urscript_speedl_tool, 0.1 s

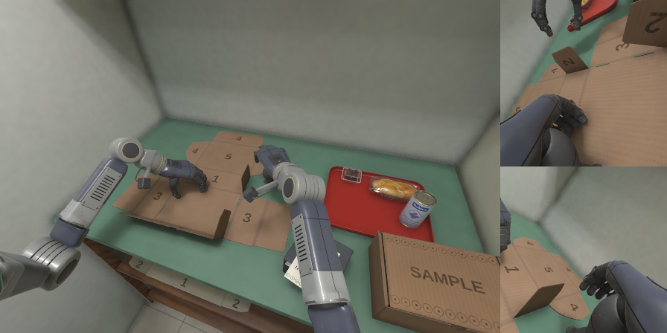R 7 493 497, -16 87 47, -28 -50 82, 54, tips 15 12 125, 21 81 125, 4 82 125, -12 82 122, -27 84 109. L -232 574 492, 1 100 1, -94 1 -33, 61, tips 15 -7 124, 21 -82 126, 4 -83 126, -12 -82 122, -28 -84 109. Base. Camera 1411, -4 69 72, 100 6 0

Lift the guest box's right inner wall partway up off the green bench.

speedl(in_tool([-0.097, -0.182, -0.053, -0.08, 0.03, -0.05]), a=5) # right
rq_move(111) # right
set_thumb([0.000, 0.000, 0.000]) # right
set_index([0.000, 0.000, 0.000]) # right
set_middle([0.000, 0.000, 0.000]) # right
set_ring([0.000, 0.000, 0.000]) # right
set_little([0.000, 0.000, 0.000]) # right
speedl(in_tool([0.000, 0.000, 0.000, 0.00, 0.00, 0.00]), a=5) # left
rq_move(134) # left
set_thumb([-0.001, -0.011, 0.000]) # left
set_index([0.000, 0.000, 0.000]) # left
set_middle([0.007, 0.010, -0.010]) # left
set_ring([0.000, 0.000, 0.000]) # left
set_little([0.000, 0.000, 0.000]) # left
set_base([0.000, 0.000, 0.00])
